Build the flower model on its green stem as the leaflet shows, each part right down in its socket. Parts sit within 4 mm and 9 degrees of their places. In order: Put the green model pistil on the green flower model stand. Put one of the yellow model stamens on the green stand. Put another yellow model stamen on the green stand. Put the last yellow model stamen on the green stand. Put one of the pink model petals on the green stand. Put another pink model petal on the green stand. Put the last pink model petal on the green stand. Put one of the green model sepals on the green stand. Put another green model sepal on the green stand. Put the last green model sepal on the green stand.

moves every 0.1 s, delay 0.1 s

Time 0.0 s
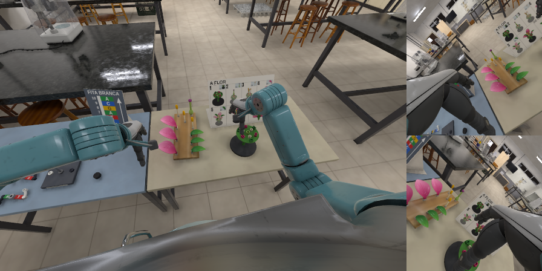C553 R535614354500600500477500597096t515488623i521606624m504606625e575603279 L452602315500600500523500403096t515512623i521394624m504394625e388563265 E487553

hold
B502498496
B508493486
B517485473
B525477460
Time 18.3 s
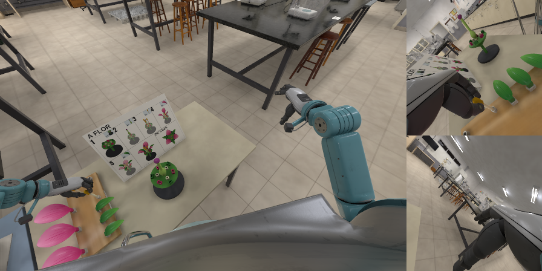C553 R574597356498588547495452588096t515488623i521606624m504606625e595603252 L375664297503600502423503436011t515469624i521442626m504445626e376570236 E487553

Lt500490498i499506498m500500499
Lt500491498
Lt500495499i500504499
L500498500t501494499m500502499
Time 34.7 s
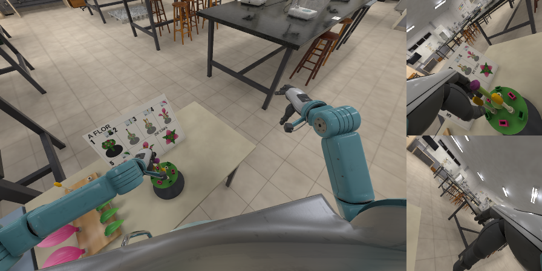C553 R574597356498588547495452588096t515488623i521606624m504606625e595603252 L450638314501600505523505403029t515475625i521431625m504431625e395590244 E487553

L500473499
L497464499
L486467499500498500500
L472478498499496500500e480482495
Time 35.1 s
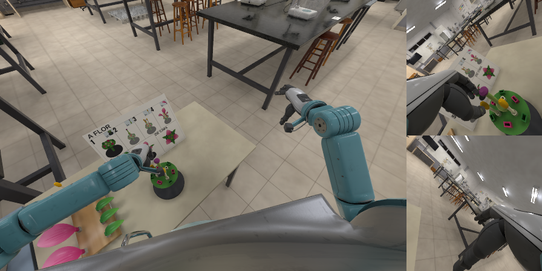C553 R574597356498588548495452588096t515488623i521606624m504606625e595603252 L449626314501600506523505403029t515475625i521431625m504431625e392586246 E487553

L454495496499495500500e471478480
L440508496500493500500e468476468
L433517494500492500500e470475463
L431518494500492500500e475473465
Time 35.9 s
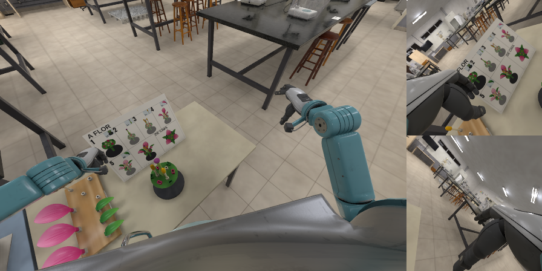C553 R574597356498588548495452588096t515488623i521606624m504606625e595603252 L403632310500600504541504409029t515475625i521431625m504431625e374568225 E487553

L431518494500492500500
L430518495500492501500
L430519495500491501500
L431518495500491501500
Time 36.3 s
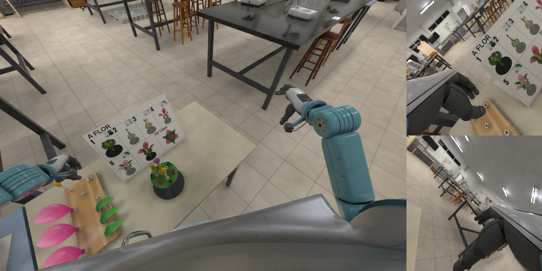C553 R574597356498588547495452588096t515488623i521606624m504606625e595603252 L370641307499600503553503415029t515475625i521431625m504431625e371562220 E487553

L434519495499492501500
L439520495499493501500
L454522496500495500500
L471523498500497500500
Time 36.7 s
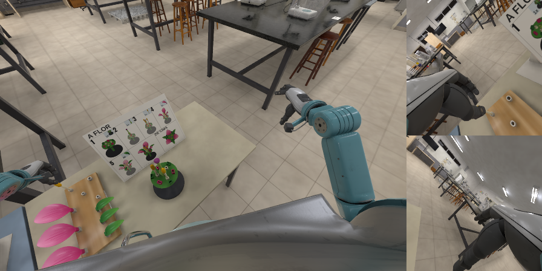C553 R574597356498588547495452588096t515488623i521606624m504606625e595603252 L343649305498600502562503421029t515475625i521431625m504431625e372566224 E487553

L487520499500498501500
L496515500
L500508500
hold
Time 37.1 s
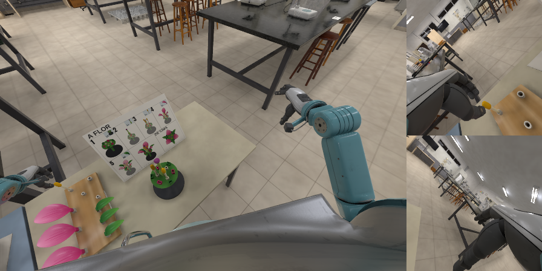C553 R574597356498588547495452588096t515488623i521606624m504606625e595603252 L338656305498600503564503423029t515475625i521431625m504431625e374569227 E487553

hold
L500508500
L500515500
L501519500
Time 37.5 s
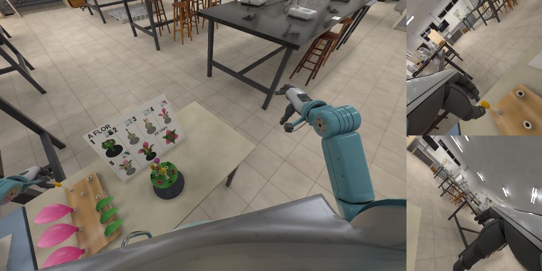C553 R574597356498588548495452588096t515488623i521606624m504606625e595603252 L338659305498600503564503423029t515475625i521431625m504431625e376572229 E487553

L500517500
L500511500
L500504500
hold
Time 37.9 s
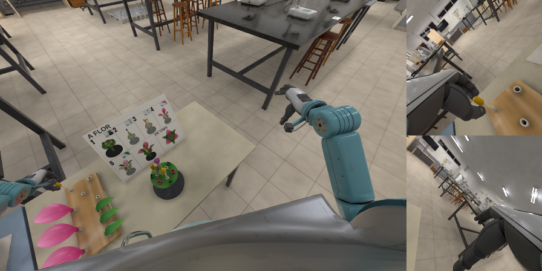C553 R574597356498588547495452588096t515488623i521606624m504606625e595603252 L338664305498600503564503423029t515475625i521431625m504431625e378575231 E487553

hold
Lt500494500i500504500m500505500
hold
Lt500494500i500504500m500505500
Lt500495500i500504500m500505500
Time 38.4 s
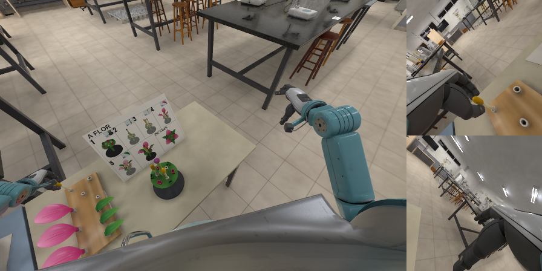C553 R574597356498588547495452588096t515488623i521606624m504606625e595603252 L338664305498600503564503423020t515470625i521435625m504436625e378575231 E487553

Lt500495500i500504500m500505500
Lt500495500i500504500m500505500
Lt500495500i500504500m500505500
Lt500500499i499500500m500505500
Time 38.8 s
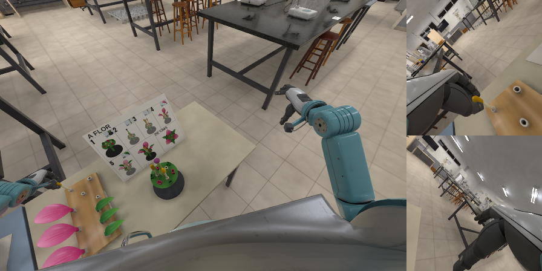C553 R574597356498588547495452588096t515488623i521606624m504606625e595603252 L338664305498600503564503423011t515466625i522439625m504441626e378575231 E487553

Lt500497499i499501500m500501500
Lt500492498i499504499m500501499
Lt500489497i500505498
Lt500491497m500502498
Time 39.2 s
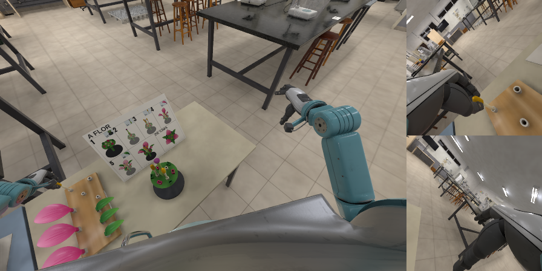C553 R574597356498588547495452588096t515488623i521606624m504606625e595603252 L338664305498600503564503423009t515465625i521439626m504442626e378575231 E487553

L500498500i500506498m500503498
L500494500t501492498e496493499
L500487500
L500479500500501500500t501491498
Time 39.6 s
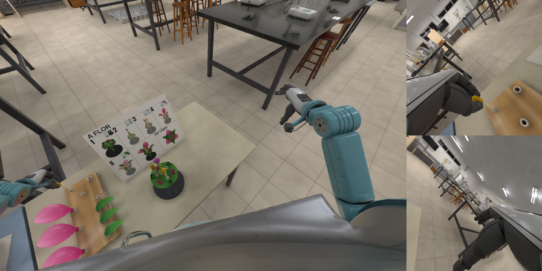C553 R574597356498588548495452588096t515488623i521606624m504606625e595603252 L338663305498600503564503423009t515464624i521439625m504442625e377573230 E487553

L505475501500504500500
L514473503500509500500i500507498
L528474506500517500500t501491497
L544476510500527500500
